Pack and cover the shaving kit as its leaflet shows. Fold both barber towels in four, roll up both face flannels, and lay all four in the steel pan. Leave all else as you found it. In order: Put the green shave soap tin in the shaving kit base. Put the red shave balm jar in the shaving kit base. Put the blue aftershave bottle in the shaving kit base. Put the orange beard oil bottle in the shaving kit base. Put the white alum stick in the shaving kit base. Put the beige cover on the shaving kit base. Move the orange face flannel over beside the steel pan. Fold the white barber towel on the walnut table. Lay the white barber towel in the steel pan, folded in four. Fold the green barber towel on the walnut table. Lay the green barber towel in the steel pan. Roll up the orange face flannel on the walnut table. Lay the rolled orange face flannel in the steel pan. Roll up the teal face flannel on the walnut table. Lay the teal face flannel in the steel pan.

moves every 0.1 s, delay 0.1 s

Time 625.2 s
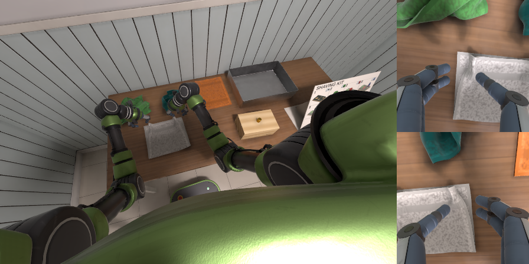C564 R469680367495598517596501528042t500470646i512529647m488529647e531648290 L416680352495598517596500529042t500530646i512471647m488471647e431648259

R500499499 L502499497499500500500
R499499499499500500500t500498500i500501500m500502500 L503500494t500501500i500498500m500499500
R497500499497499499500 L508500487497500500500
R495500499496499498500t500497500i500503500m500503500 L513501479496500499500t500503500i500497500m500497500
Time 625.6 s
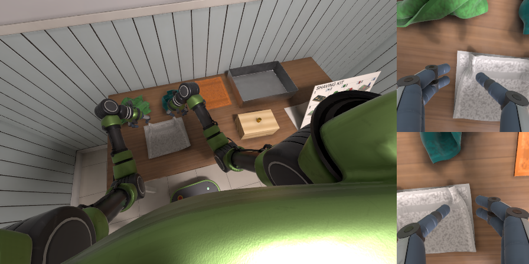C564 R468680367495599516596501528043t500469646i512529647m488530647e531647290 L416680351495599516596500529043t500530646i512471647m488471647e431648259

R493501500494499498500 L518501471494499498500
R491501500493499498500t500497500i500504500m500503500 L522502464493499498500t500504500i500497500m500496500
R490502500492499497500 L525502461492499497500
R488502499492499497500t500497500i500503500m500503500 L526503459492499497500t500503500i500497500m500497500
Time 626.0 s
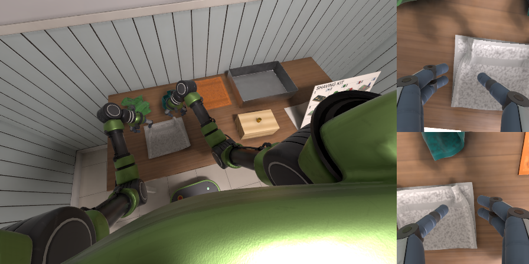C564 R466681367497600509596500529049t500466646i512533647m488533647e528645295 L423681340497600509596500529050t500534646i512468646m488467647e435650252

R484503497493499497500 L528503461493499497500
R480505495494499498500 L530504464493499498500
R474508492495499499500 L535507470m500499500
R469510490 L539510475496499499500
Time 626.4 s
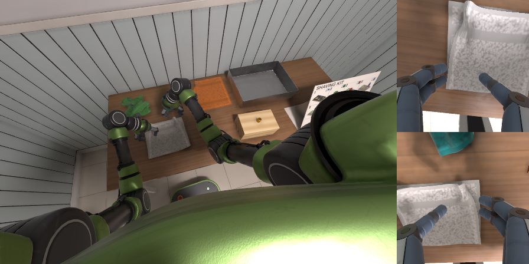C564 R461682366500600502595500530053t500464646i512534647m488534647e525643298 L430682330499600502595500530053t500536646i512466646m488466647e437652245

R464513488 L543512481
R463515487 L544514484499500499500
R466520488 L541518489
R471524489 L537522491
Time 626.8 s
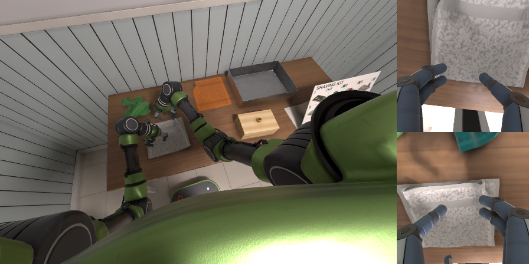C564 R448688362500600500595500531053t500464646i512534647m488534647e518640300 L445687324499600500595501531053t500536646i512466646m488465647e441653236

R479526492 L530525495
R486526494 L523527497
R492523497 L515525499
R496519498 L509522499
